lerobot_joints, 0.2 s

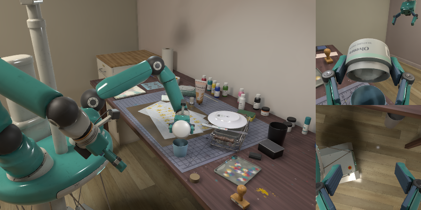R joints -11 14 110 12 48 -75, 452 -76 992, 11 50 -86, 98 -21 0, 95. L joints 49 45 100 67 94 23, 463 317 912, 46 -87 15, -88 -47 0, 74. Torso joints 478. Camera 910 -496 1443, -52 75 -41, 82 57 -1
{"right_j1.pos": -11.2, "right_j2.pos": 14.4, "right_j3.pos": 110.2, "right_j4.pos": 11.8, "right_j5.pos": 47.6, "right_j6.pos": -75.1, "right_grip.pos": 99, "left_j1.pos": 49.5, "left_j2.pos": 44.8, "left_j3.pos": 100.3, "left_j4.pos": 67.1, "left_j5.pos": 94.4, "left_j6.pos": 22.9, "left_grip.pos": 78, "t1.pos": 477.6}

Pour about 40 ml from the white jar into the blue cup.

{"right_j1.pos": -11.2, "right_j2.pos": 14.4, "right_j3.pos": 110.3, "right_j4.pos": 11.8, "right_j5.pos": 47.6, "right_j6.pos": -75.1, "right_grip.pos": 99, "left_j1.pos": 49.8, "left_j2.pos": 46.8, "left_j3.pos": 99.4, "left_j4.pos": 69.7, "left_j5.pos": 101.3, "left_j6.pos": 22.0, "left_grip.pos": 67, "t1.pos": 477.6}
